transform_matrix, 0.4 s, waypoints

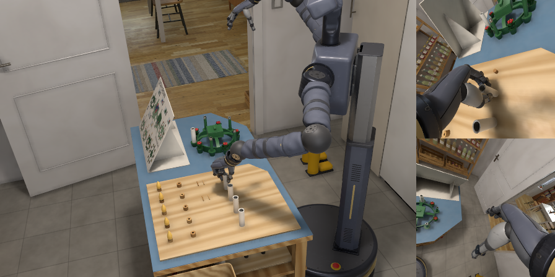R 481 -166 481, 0 0 -100, 100 0 0, 96, tips 15 -12 123, 21 106 124, 4 106 125, -13 107 122, -28 104 102. L 372 437 60, 1 0 -100, -89 45 -1, 14, tips 16 -32 124, 24 -60 125, 6 -60 125, -9 -40 59, -21 -40 54. Base. Camera -154 1746 1161, 35 -77 -54, -93 -36 -8
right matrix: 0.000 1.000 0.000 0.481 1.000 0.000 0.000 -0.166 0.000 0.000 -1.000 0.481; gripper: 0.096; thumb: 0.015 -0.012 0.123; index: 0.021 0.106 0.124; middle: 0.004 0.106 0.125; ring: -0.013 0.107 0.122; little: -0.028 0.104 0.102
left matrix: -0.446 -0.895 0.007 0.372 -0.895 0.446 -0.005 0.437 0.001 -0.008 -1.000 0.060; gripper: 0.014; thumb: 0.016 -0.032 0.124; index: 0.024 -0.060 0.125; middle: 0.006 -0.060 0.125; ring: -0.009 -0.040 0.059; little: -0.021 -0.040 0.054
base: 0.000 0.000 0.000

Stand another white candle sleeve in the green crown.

right matrix: 0.000 1.000 0.000 0.481 1.000 0.000 0.000 -0.167 0.000 0.000 -1.000 0.480
left matrix: -0.446 -0.895 0.007 0.373 -0.895 0.446 -0.005 0.435 0.001 -0.008 -1.000 0.091; gripper: 0.000; thumb: 0.016 -0.044 0.121; index: 0.023 -0.055 0.124; middle: 0.006 -0.054 0.123; ring: -0.010 -0.041 0.057; little: -0.021 -0.041 0.051
